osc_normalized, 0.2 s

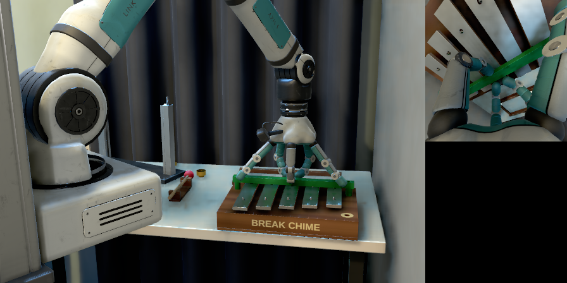R 596 -21 70, -5 -3 -100, 83 55 -5, 25, tips 0 -21 133, 112 -37 130, 12 16 133, -12 16 133, -109 -36 132. Base. Camera -286 -704 448, 66 71 -25, 73 -69 -2

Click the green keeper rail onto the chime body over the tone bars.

[0.001, -0.002, -0.019, 0.000, 0.000, 0.000, 0.68, 0.000, 0.000, 0.000, 0.000, 0.000, 0.000, 0.000, 0.000, 0.000, 0.000, 0.000, 0.000, 0.000, 0.000, 0.000, 0.000, 0.000, 0.000]
